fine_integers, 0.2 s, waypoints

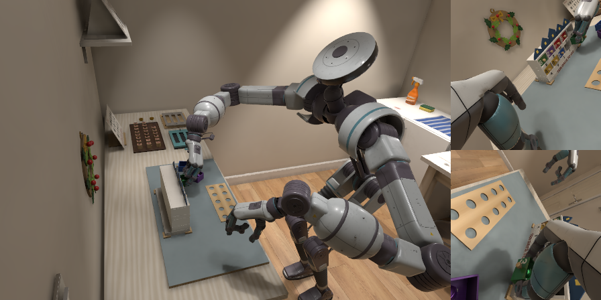R 745 -112 86, 44 0 -90, 0 100 0, 26, tips 21 26 153, 22 90 154, 9 55 79. L 654 332 151, 13 -7 -99, -86 49 -15, 36, tips 22 -19 153, 21 -97 154, 9 -54 92. Base. Camera 972 1013 909, -29 -81 -51, -95 31 5
74527,-11204,8561,-36,26902,19,2588,2144,2609,15299,2198,8963,15428,883,5509,7878,65385,33161,15070,-15383,26393,-1980,3623,2152,-1891,15305,2110,-9684,15433,889,-5423,9228,0,0,0

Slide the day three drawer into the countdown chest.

75127,-11204,8550,-28,26894,16,1094,2253,4445,14881,2476,7237,15080,884,5515,7875,65384,33162,15066,-15383,26394,-1983,3627,2155,-1873,15306,2099,-9664,15430,890,-5423,9239,-2,6,1
